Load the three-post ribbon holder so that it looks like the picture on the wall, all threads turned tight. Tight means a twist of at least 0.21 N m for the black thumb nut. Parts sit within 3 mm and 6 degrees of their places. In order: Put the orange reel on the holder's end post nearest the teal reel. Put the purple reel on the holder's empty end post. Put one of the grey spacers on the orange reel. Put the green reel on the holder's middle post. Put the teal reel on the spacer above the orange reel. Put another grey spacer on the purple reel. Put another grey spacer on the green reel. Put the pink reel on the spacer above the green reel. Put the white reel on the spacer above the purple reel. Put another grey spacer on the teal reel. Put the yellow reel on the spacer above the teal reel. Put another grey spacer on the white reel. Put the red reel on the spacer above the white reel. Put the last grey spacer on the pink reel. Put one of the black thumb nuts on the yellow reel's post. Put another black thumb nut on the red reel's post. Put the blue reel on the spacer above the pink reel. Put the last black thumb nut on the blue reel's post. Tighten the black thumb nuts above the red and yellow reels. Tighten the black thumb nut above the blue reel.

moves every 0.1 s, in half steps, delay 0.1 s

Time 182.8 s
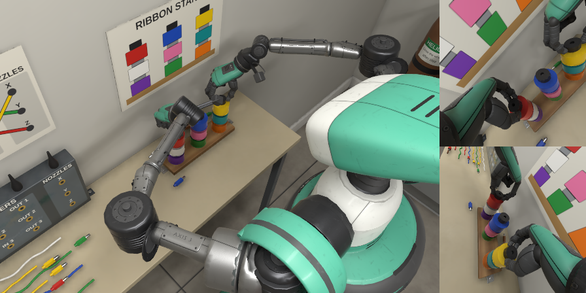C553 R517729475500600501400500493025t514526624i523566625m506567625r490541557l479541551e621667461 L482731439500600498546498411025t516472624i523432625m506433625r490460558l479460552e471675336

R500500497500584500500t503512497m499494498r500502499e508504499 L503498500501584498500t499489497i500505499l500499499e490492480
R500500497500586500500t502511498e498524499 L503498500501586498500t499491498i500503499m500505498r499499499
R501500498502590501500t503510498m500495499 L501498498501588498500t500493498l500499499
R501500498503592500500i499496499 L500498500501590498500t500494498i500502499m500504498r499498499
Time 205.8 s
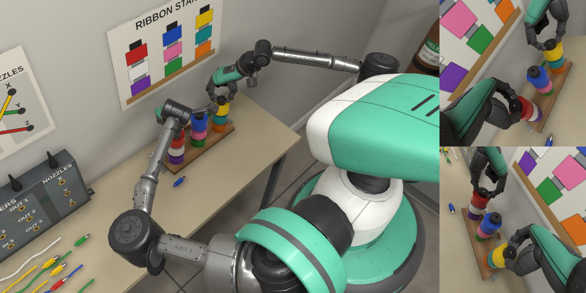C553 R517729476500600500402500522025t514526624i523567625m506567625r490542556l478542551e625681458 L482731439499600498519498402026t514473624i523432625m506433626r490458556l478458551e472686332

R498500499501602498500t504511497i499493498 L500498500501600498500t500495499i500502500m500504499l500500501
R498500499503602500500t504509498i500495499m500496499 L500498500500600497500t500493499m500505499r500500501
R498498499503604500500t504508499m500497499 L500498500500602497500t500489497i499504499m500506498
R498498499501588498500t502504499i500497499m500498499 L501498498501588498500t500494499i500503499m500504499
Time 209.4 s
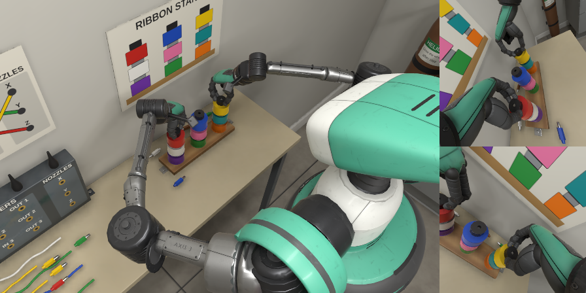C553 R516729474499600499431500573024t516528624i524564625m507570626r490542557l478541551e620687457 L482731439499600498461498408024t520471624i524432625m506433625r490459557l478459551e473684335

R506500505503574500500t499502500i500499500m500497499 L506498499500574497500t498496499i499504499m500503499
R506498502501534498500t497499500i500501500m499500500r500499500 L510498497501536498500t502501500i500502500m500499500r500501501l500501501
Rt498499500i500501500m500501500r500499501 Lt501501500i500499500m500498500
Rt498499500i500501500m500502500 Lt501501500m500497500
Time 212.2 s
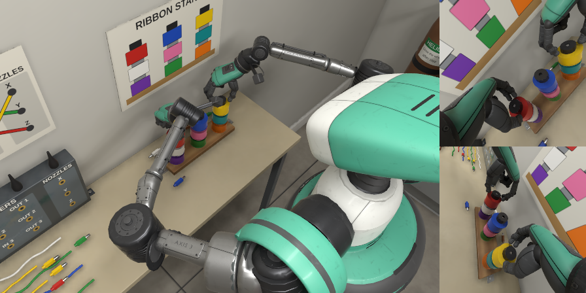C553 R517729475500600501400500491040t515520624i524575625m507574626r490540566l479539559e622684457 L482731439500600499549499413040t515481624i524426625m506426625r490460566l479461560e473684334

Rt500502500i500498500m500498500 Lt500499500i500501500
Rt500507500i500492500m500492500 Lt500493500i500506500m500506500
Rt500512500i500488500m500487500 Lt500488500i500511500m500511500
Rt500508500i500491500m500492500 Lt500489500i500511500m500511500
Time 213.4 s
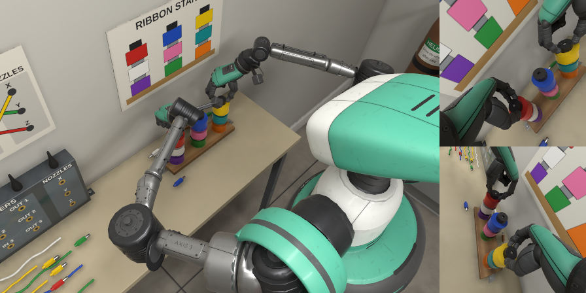C553 R517729475500600501400500496024t514527624i523565625m506567625r490540561l479539555e622684457 L482731439499600499543499410024t516472624i524433625m506433625r491460561l479460556e473684334

R499498502500542500500t505529489i498488496m500485494l500501498 L501498498501540498500
R499498502500542500500t507532488i498487496m500483493r500501498l500501498 L501498498501542498500t499468487r500499498l500500498
R499498502502540501500t508534486i497486495m499482492r500501498 L503498500500542500500
R500498503502540501500t510534486l500501499 L504498501498540499500e497490498
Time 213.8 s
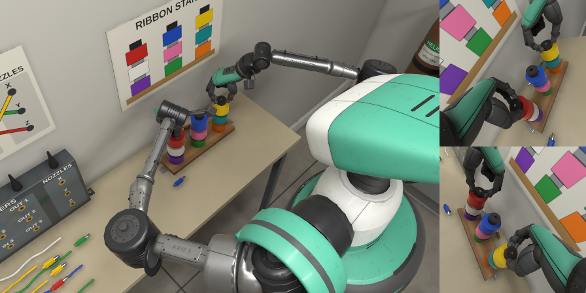C553 R517729475500600501403500524023t510527624i524563625m507567625r490541558l479540552e624684457 L482731438500600499517499401023t521471624i523432625m505434625r491460558l479460553e471683331

R500498503502542501500i497488496r499501499 L504498501498540499500t494470487i498519494r499499499l500499498
R500498503500542500500 L504498501501542498500
R500498503500542500500t513534486r500501499l500501499 L506498499501544498500
R502498504500542500500 L504498498500542500500t492470487r500499499l500499499
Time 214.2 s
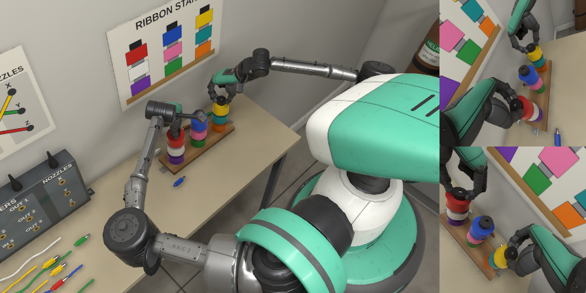C553 R517729475500600500415499552023t510527624i524563624m505568625r490542557l478541551e623686457 L482731439500600499486499401022t522471624i523432625m505435625r490459557l478459551e471682332

R501498506501544498500 L504498498500542500500
R502498504501544498500t514535486m500481492r499501499e479502501 L504498498498542499500t490470487r500499499
R502498504503542500500 L504498498498544499500
R502498504503542500500 L503498500498544499500t488471487r500499499
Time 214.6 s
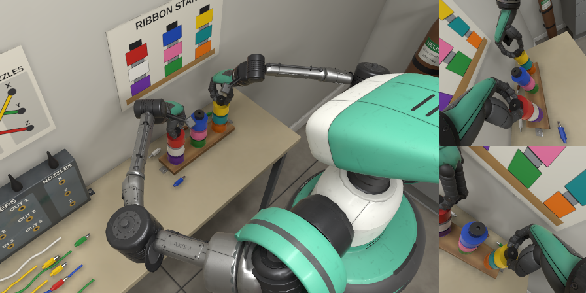C553 R516729475500600500431499572023t509528624i524563625m506568625r490542556l478542551e620687457 L482731439500600499462499407022t522470624i524433625m504435625r490458556l478459551e472683334

R504498505501544498500t514535485r500501500 L501498498500542500500
R505498506501544498500t507532486m499480491 L501498498500542500500t486470487i498518494
R509498507501544498500t494521490i498491496m499482492 L498498499499542502500
R512498501500542497500t492508497i499489496m499481493 L498498499499542502500
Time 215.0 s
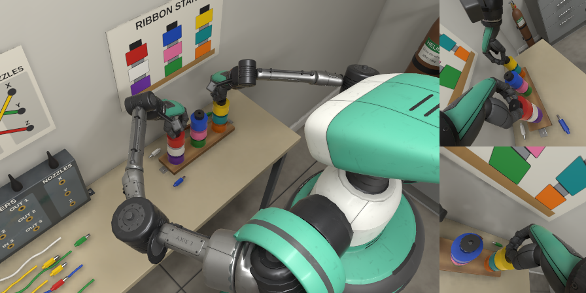C553 R515729475499600501454498589000t527552616i523559623m506565625r490543556l478542551e614688456 L482731439501600499438500422022t522470624i524433625m505434625r490457556l478459551e474683339

R513498500500540497500t492507498m499483494 L501498498499542502500t486470487
R516500499500530497500t492506498i499490497 L504498498499530502500
Rt492504499i499491498m499484494 L506498495t500474489i497520493
Rt492501501i499493498m500487495 L506496489499504502500t517480492i497519494m500513494
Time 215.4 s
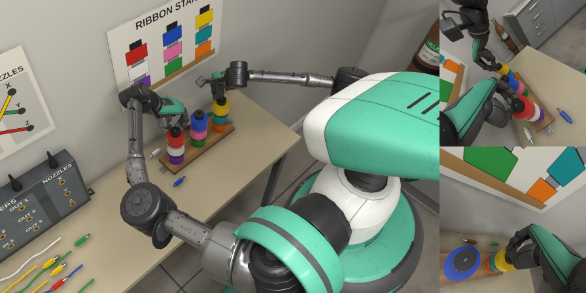C553 R514729476499600501475499597000t526550617i523558624m506563626r490543556l478542551e608690455 L482731440501600499421500438000t501452616i524435625m506440623r490457556l478459551e478682346

R516502495t490497502i500496499m500489496 Lt514493499i497517495m500511496
R515502494t493494503i499497499m499491496 L498498486t511494499i497516495
Rt492489504i500501500m499495498r500499501l500499501 Lt508500502i498510497m500506498r500501502l500500501
Rt491478506i500510501m499505499r500498504l501497503 Lt509518507i499498499m500494500r500502506l501501505
Rt489469507i501517501m500513500r500499506l501498507 Lt508532509i500488500m500485501l501502505
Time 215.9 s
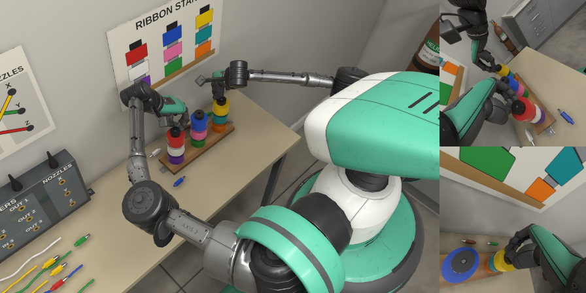C553 R515728476499600501476499597000t528549618i523559625m506563626r490542556l478541551e608690455 L482731441500600500421500439000t503447615i524437625m506441624r490458557l478459551e478682347

Rt489466507i500517501m500514500r500498508l501499507 Lt508536509i500485500m500484501r500501507l501502507
Rt487464505i500510500m500510500l500500505 Lt510540509m500487502l500501504
Rt486471501l500500502 Lt514543508m500494501r500501503l500500503
Rt493493500r500500502l500500501 Lt515542504i500499500r500500502
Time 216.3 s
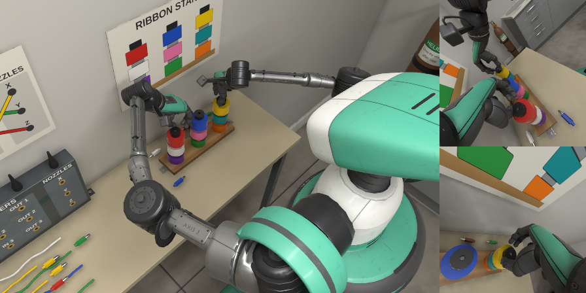C553 R517729476500600501476499597043t520518625i523576626m506577626r490540564l479539558e608690455 L484729440500600500420500440022t506461618i524423625m507425625r490459564l479461558e478682347

Rt498504500 Lt509518501
R497502500500500500500t501508500 Lt500494500i500501500
R502500501t502506500 Lt497486501
Lt496488500
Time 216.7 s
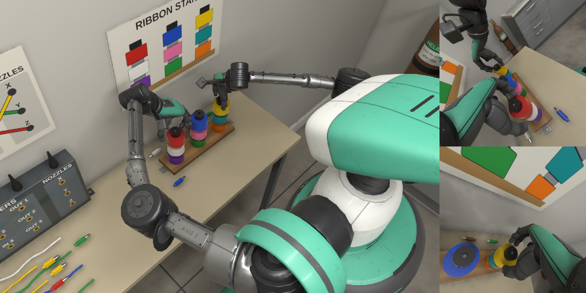C553 R516729475500600501476499597049t514513624i524577625m506578625r490540566l478539559e608690455 L482731438500600499421499439059t519496624i524422625m507422626r490460566l479461559e478682346

hold
hold
hold
hold
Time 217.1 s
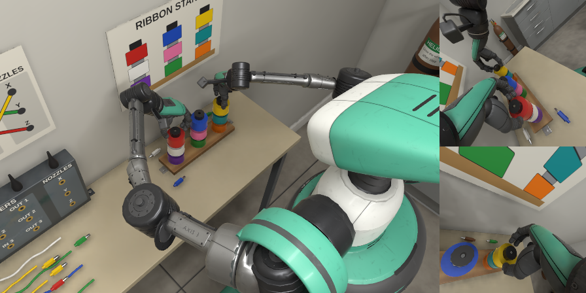C553 R517729475500600501476499597047t515516624i524577625m506578625r490540566l478539559e608690455 L482731438500600499421499439047t515484624i524423625m507422626r490459566l479461559e478682346

hold
hold
hold
R498478499500498500500 L512482484
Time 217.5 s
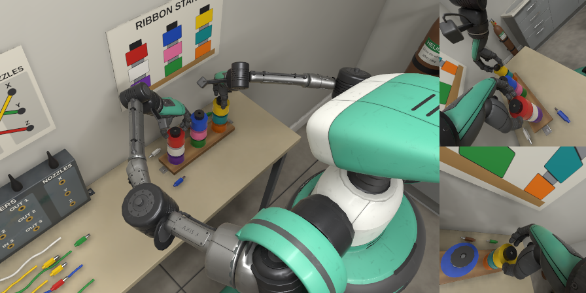C553 R517729475500600501476499597047t515516624i524577625m506578625r490540566l478539559e608690455 L482731439500600499421499439047t515484624i524423625m507422626r490459566l479461559e478682346

R498458499500494500500 L523468467500496500500e472492455
R496452495500486500500 L525460451500490500500
R496462492500478500500e510478510 L517464442500482500500
R493476489500468500500 L500476442500474500500
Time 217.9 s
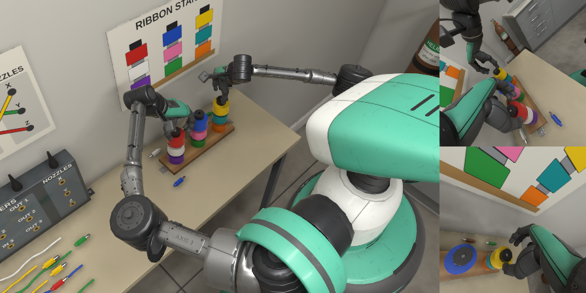C553 R516721474500600501467499594047t515516625i524577625m506578625r490540566l478539559e609687456 L486724430499600499425499434047t515484624i524423625m506422626r490459566l479461559e472681334

R492490491500464500500 L486490443500466497500
R492498491500460500500 L476500443500462497500
R492498491500460500500 L470502444501460498500
R491496488500460500500 L469502443500460500500
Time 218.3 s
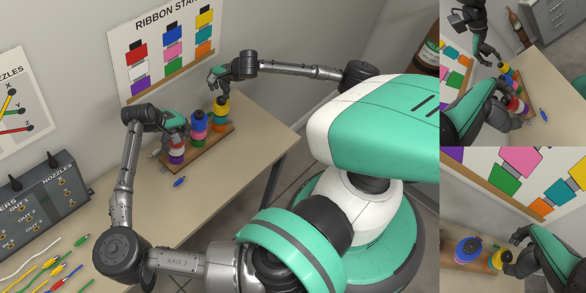C553 R514720473500600501446499584047t515516625i524577625m506578625r490540566l478539559e612686457 L483723420500600499442499419047t515484624i524423625m506422626r490459566l479461559e468681322

R491496488500462500500 L469502443500460500500
R491498488500462500500 L469504443500460500500
R492498491499462502500 L470504444500460500500
R492498491499462502500 L470504444500460500500
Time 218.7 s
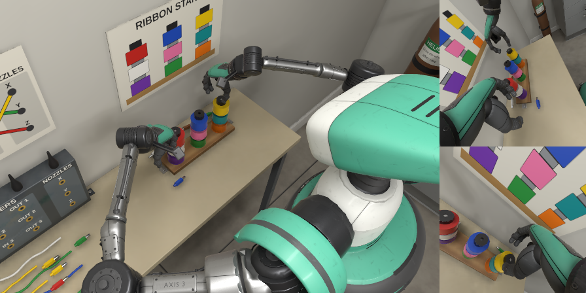C553 R512719470500600502425499566047t515516625i524577625m506578625r490540566l478539559e615685457 L476723408500600500468500405047t515484624i524423625m506422626r490459566l479461559e467680305

R492496491500462500500 L470504444500460500500
R490498490500460500500 L470504444500462500500
R490496490500460500500 L470504447500464500500
R491498488497462500500 L476502456500470500500
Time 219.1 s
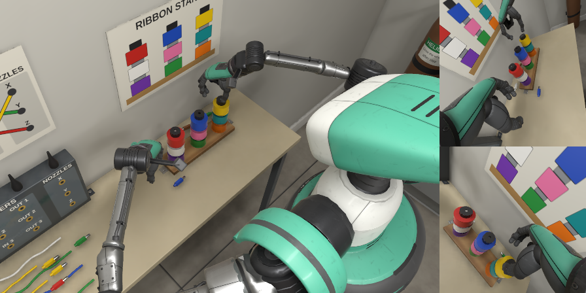C553 R510719469500600501409499543047t515516625i523577625m506578625r490540566l478539559e617684458 L470724397500600500495500400047t515484624i524423625m506422626r490459566l479461559e469677290

R492496491497462500500 L483502469498476499500
R492498491500460500500e496492502 L492500484
R492498491500460500500 L496500495500496500500
R490498490500462500500
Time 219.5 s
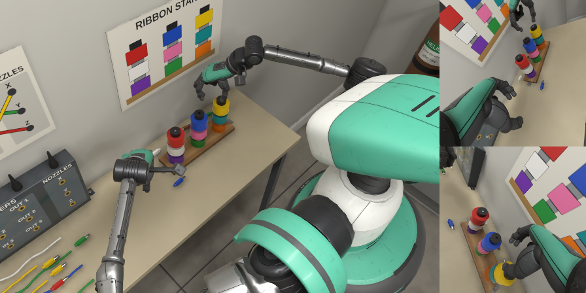C553 R509718466500600501401500516047t515516625i523577625m506578625r490540566l478539559e616684458 L467724391500600500509500400047t515484624i524423625m506422626r490459566l479461559e470675283

R491498488500462500500
R491496488500460500500
R490496490500460500500
R490496490500462500500
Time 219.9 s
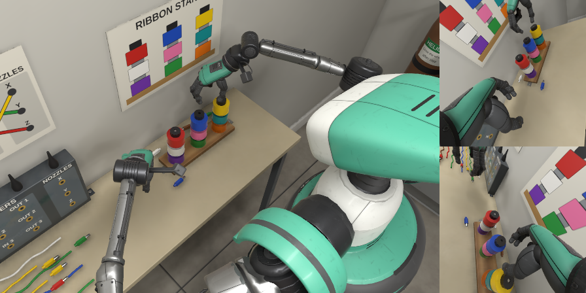C553 R507718464500600501401500488047t515516624i523577625m506578625r490540566l478539559e613684458 L467725391500600500509500400047t515484624i524423625m506422626r490459566l479461559e471675283

R492498491500462500500
R492498491500460500500
R490498490498460499500
R491498488498462499500
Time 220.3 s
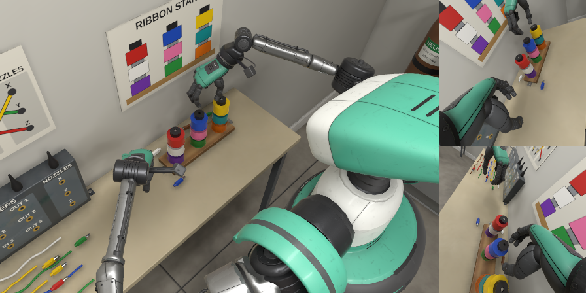C553 R505717462500600501408500461047t515516624i523577625m506578625r490540566l478539559e608684457 L467725391500600500509500400047t515484624i524423625m506422626r490459566l479461559e471675283

R491496488500462500500
R492496491500462500500
R490496490500460500500
R490498490500460500500
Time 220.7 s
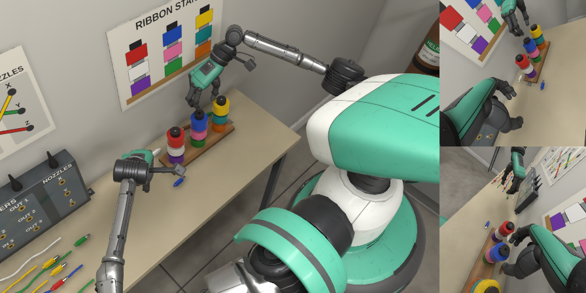C553 R503717460500600501422500437047t515516625i523577625m506578625r490540566l478539559e600684456 L467725391500600500509500400047t515484624i524423625m506422626r490459566l479461559e471675283

R490496490500462500500
R492498491500462500500
R492500491500462500500
R493510492501462498500
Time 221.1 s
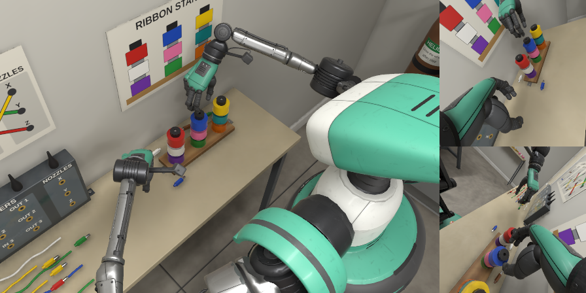C553 R501717458499600501442500418047t515516625i524577625m506578625r490540566l478539559e591682454 L467725391500600500509500400047t515484624i524423625m506422626r490459566l479461559e471675283

R495522494501464498500
R498528496500470500500
R500528497500478500500
hold
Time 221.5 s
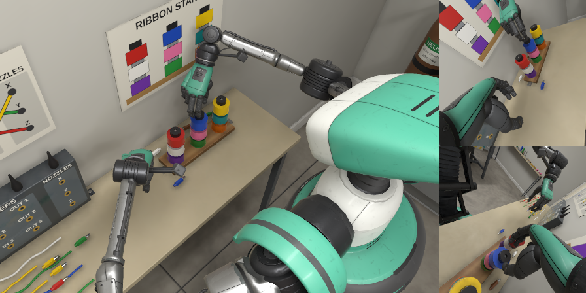C553 R500721457499600501463500407047t515516625i524577625m506578625r490540566l478539559e583681451 L467725391500600500509500400047t515484624i524423625m506422626r490459566l479461559e471675283

R500506500
R502500501500500500500
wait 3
R498514503t500501500i500499500m500499500
R497526508501500498500t500506499i500497499m500497499r500500499
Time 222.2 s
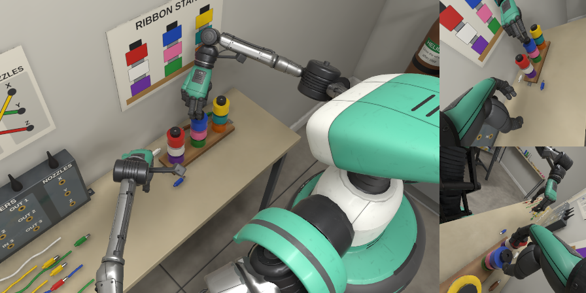C553 R500723457499600501466500406047t515516625i524577625m506578625r490540566l478539559e581681450 L467725391500600500509500400047t515484624i524423625m506422626r490459566l479461559e471675283

R498534506t500502500i500498500m500498500r500500499e491500495
R499530502t500504500i500498500m500498500
R500518500t501509499i500495500m500495499r500501498l501500498
Rt500502500i500499500m500499500r500500501l501500500
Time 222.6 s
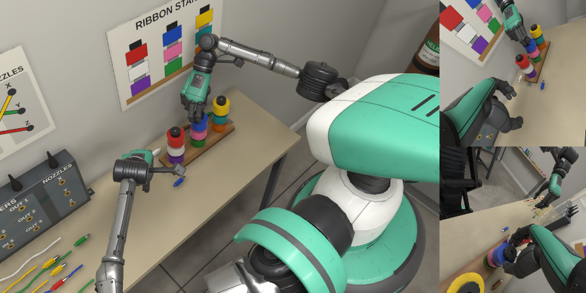C553 R500728458500600501466501406041t515519624i523575625m506576625r490540566l478539559e580682449 L467725391500600500509500400047t515484624i524423625m506422626r490459566l479461559e471675283

Rt500497500i500501500r500500501l500500501
Rt499499501i500498501m500499501
Rt500503500i500496500m500496500
Ri500495500m500495500
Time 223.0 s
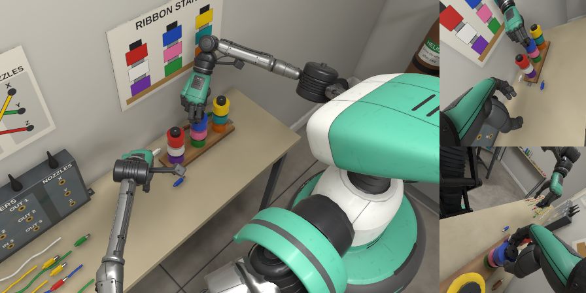C553 R500729458500600501466501406037t515521624i524573625m506574625r490540566l479539560e580682449 L467725391500600500509500400047t515484624i524423625m506422626r490459566l479461559e471675283

Rt500504500i500495500m500495500
Rt500502500i500499500m500499500
Rt500508499i500496499m500497499r500500498l501500498
Rt501514496i499493498m500495498r500500497
Rt501516496i499492498m500493498l501500497
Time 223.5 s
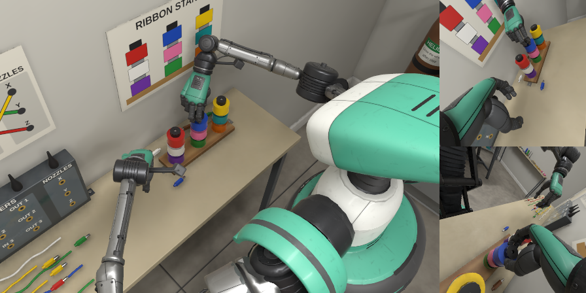C553 R500729458500600501466501406028t515526624i524568626m506569625r490540566l479539559e580682449 L467725391500600500509500400047t515484624i524423625m506422626r490459566l479461559e471675283

R500500500500508500500t501516496i499491498m500492498r500500497
R500500500500544500500t501515496r500500497l501500497
R500500500500586500500t501514496r500500497
R500500500500610503500t501513497i499493498m500494498r500500497l500500498
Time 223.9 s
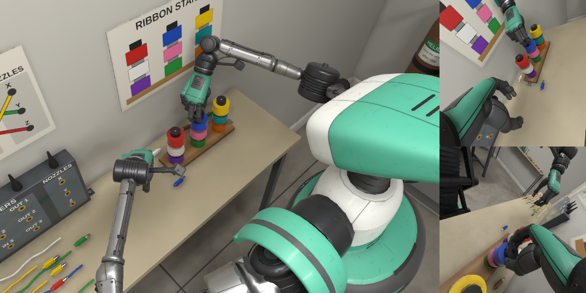C553 R500729458501600501455501411025t515527624i524567625m506568625r490540562l479539556e584684450 L467725391500600500509500400047t515484624i524423625m506422626r490459566l479461559e471675283

R500500500500616503500t501511497i499494498m500495498r500501497l500500498e606518527
R500500500500612503500t501509498i499495499m499496499l500500498 Le498494499
R500500500499608502500t501508498r500501498l500501498e558508507
R500500500499606502500r500501498
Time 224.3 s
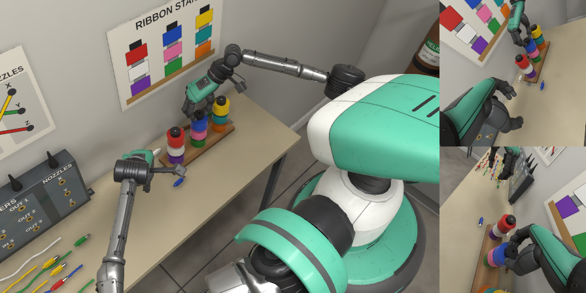C553 R500729458501600501405501468026t515527624i524567625m507568625r490541558l479539553e604688456 L467725391500600500509500400047t515484624i524423625m506422626r490459566l479461559e470675283

R500500500500606500500l500501499
R500500500502608501500i499495499m500497499r499501499l500501499
R499500502502612501500r499501499
R499500502502616501500l500501499
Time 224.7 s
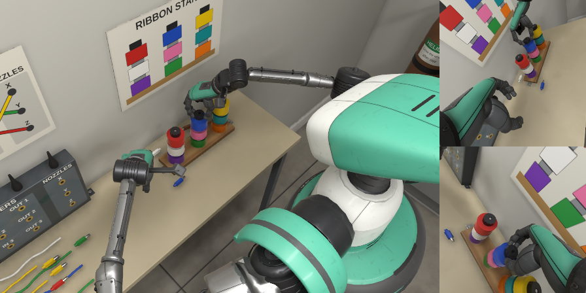C553 R500729458500600500409500541026t515527624i524567625m506568625r490542557l478541552e607691455 L467725391500600500509500400047t515484624i524423625m506422626r490459566l479461559e470674283

R499500502501618498500r500501499
R499498502501618498500e404512464
R500498503501616498500i499496499
R500498503502588497500t501504499i500498499m500498499
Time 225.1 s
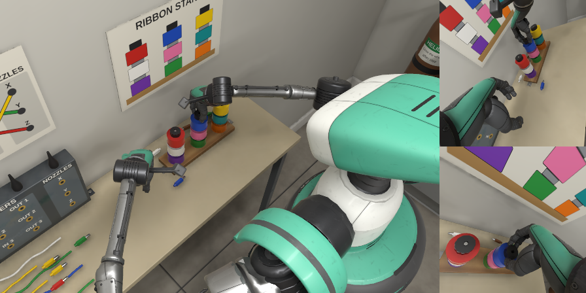C553 R499729458499600500467500595026t515526624i524567625m506568625r490543556l478542551e592695449 L467725391500600500509500400047t515484624i524423625m506422626r490459566l479461559e470674283

R502498501502546497500t500501500i500501500m500501500
Rt501500500i500502500
Rt501499500i500502500m500502500
Rt501499500i500503500m500503500
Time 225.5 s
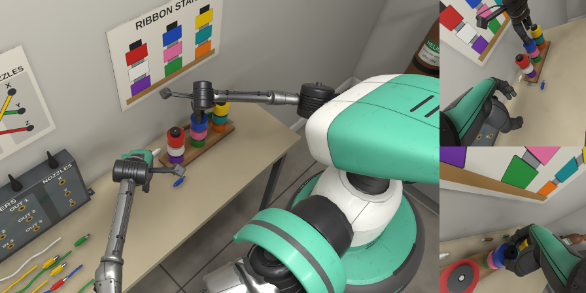C553 R499729458500600501507499600029t515524624i524568625m506568625r490543556l478542551e582696444 L467725391500600500509500400047t515484624i524423625m506422626r490459566l479461559e470674283

Rt500498500i500504500m500504500
Rt500495500i500506500m500505500r500498504l500499501
Rr500499504l501498505
Rt500497500r500498507l500499504
